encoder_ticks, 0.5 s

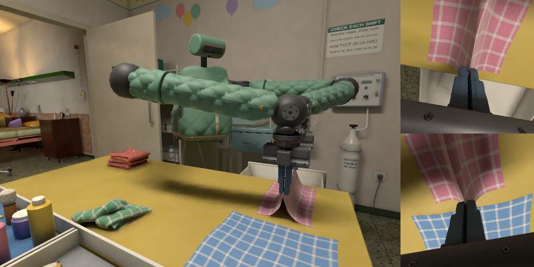R joints 93 19 -103 81 94 -78 -75, 871 29 904, 0 0 -100, 68 73 0, 2. L joints 90 47 -99 113 86 -82 23, 709 180 905, 0 -1 -100, -68 -73 1, 2. Torso joints 651. Base. Camera 1330 -298 1143, -97 20 -16, 21 98 -2
3106,2266,874,2975,3121,1160,1189,2,3068,2587,927,3336,3025,1119,2315,2,651,0,0,2048

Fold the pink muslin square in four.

3135,2280,894,2995,3140,1128,1186,6,3097,2588,954,3354,3061,1083,2333,5,653,0,0,2048
